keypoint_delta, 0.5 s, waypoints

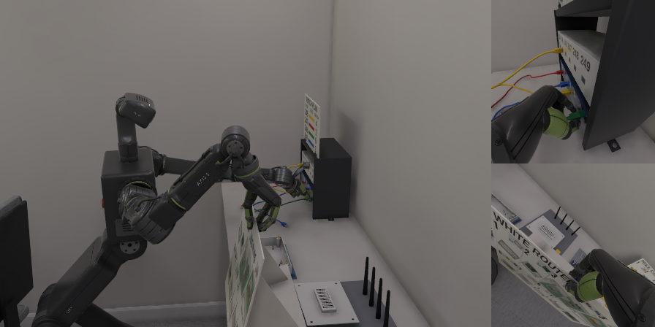R 15 531 1116, -27 96 -5, 94 27 20, 0, tips 15 36 124, 21 49 125, 4 48 124, -12 45 120, -28 48 109. L 254 824 1991, 59 80 10, 9 6 -99, 4, tips 15 -37 123, 15 -66 126, 7 -46 62, -10 -43 55, -22 -42 50. Base. Camera 905, -1 32 95, 100 2 0

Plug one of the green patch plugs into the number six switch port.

R501499500499500501499500501t498526488i498482492m501494496r501496498l500500500 L491486499502501486500499513t500513501i500497499m500502512r500503508l501502508 B500500500
